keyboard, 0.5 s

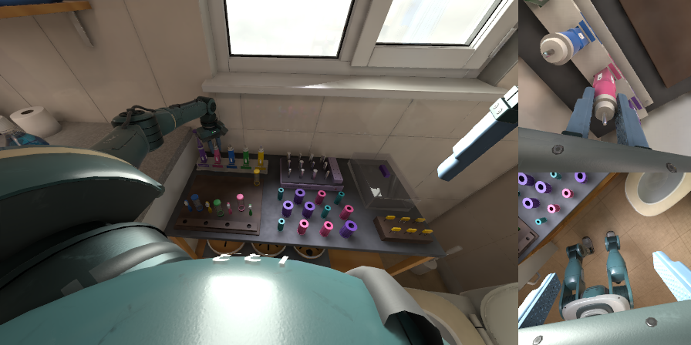R 267 138 105, 0 100 0, 85 0 -53, 110. L -201 508 627, 0 100 1, -79 0 -61, 25. Base. Head 32 47. Camera 606, 0 73 68, 100 0 0

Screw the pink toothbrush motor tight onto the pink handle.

L> q40 z15
